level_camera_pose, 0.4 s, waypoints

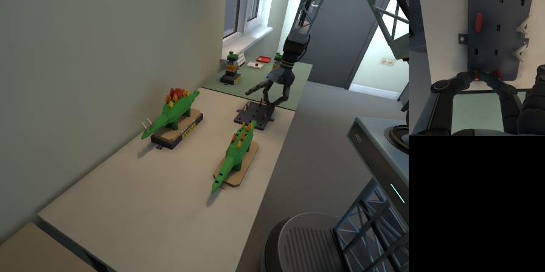R 349 520 957, -18 98 -10, -87 -11 48, 3, tips 0 -14 176, 30 124 157, 0 12 178, -30 124 157. Base. Camera 569, 2 61 79, 100 -2 0
R587630489482598490413489548003t500500500i500500500m500500500r500500500 B500500500

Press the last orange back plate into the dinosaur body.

R587629489482598490413489548000t500537476i500492507m500447458r500492507
